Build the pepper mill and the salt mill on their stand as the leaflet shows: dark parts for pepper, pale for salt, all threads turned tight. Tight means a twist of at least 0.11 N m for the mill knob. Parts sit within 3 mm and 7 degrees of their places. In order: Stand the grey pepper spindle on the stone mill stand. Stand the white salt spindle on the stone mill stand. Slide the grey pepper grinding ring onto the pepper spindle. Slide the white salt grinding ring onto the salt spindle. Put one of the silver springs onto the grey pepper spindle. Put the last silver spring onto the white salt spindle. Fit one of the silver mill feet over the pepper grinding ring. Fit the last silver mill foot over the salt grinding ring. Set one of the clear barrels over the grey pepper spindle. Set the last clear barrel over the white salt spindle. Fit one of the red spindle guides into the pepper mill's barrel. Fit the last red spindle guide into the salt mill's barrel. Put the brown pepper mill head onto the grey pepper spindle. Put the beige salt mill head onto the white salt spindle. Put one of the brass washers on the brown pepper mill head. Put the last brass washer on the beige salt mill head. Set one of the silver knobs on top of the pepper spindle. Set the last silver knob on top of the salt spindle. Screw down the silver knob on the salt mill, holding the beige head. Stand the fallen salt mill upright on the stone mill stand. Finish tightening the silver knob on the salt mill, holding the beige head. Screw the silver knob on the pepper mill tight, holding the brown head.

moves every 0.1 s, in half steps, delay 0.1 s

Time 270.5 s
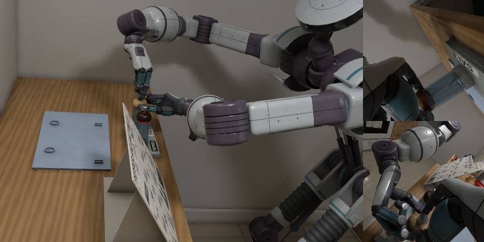C525 R483663645500600500535500406021t521531653i522589655m509554593e540624753 L486673644402500480520500402029t521476654i522409655m509444578e548629523

R487500504
R486500506i501491499
R487500507i501490498
R487500507
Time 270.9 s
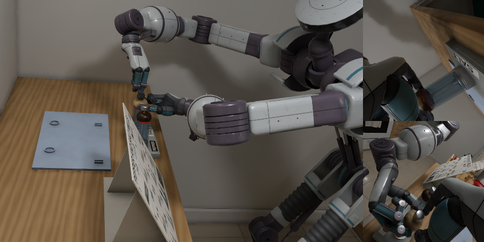C525 R480663645500600500535500406020t521531653i522588655m509554593e539624752 L487673644402500481519500402029t521475653i522409655m509444578e548629523

R491500509i501490498
R495500511
R495500513e504494504
R497500514e504494504
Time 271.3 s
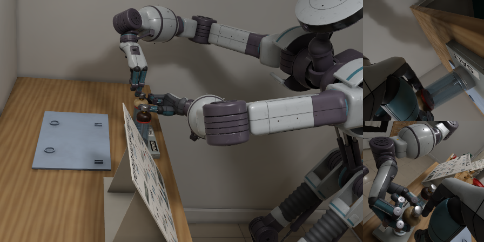C525 R479663647500600500535500406018t521531653i523583654m509554593e539624752 L487673644402500481519500402029t521476653i522409655m509444578e548629523

R497500514e504496504
R499502511i499499500e504500504
R501502512i499501501e507496508
R505502512i499503501e509500509
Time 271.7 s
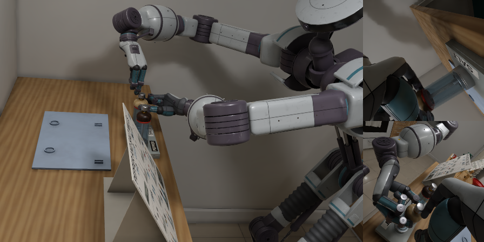C525 R478663649500600500535500406016t521531653i523579654m509554593e540623753 L487673644402500480520500402029t521476654i522409655m509444578e548629523

R507502513i499503501e509500509
R508502511i499504500
R506502510i499505500
R508502506
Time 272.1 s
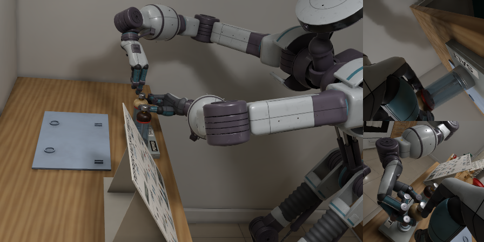C525 R479663652500600500535500406016t521531653i523581654m509554593e542623755 L487673644402500480520500402029t522476654i522409655m509444578e548629522

R512502504i498505501
R514502503i498505501
R514502503i498506501
R513502500
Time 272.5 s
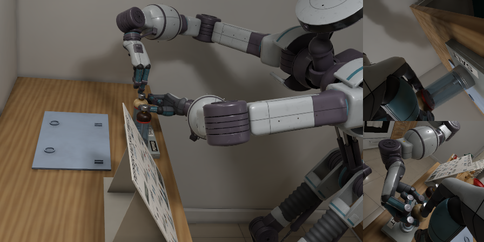C525 R481663653500600500535500406017t521531653i523582654m509554593e544623756 L487673644402500480520500402029t522476654i522410655m509444578e548629522

R512502499i498507501
R512502495
R511502492i498507501
R510502489
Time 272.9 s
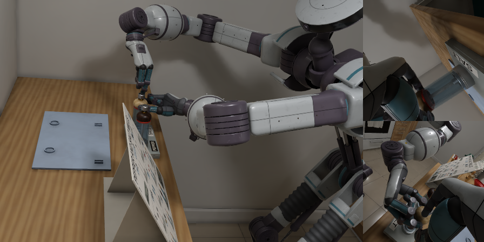C525 R484663653500600500535500406018t521531653i523584655m509554593e545623757 L487673644402500480520500402029t522476654i522410655m509444578e548629522

R510502489i498507501
R510502489i498508501
R506502487
R503500486
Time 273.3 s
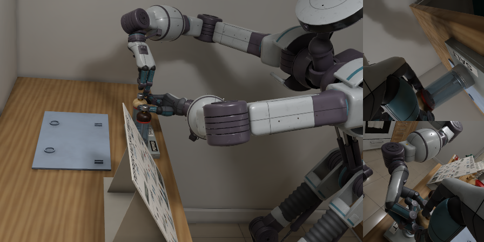C525 R486663651500600500535500406019t521531653i522586655m509554593e545623758 L487673643402500480520500402029t522476654i522410655m509444578e548629522

R501500485
R498500486
R498500486i499502499
R498500486
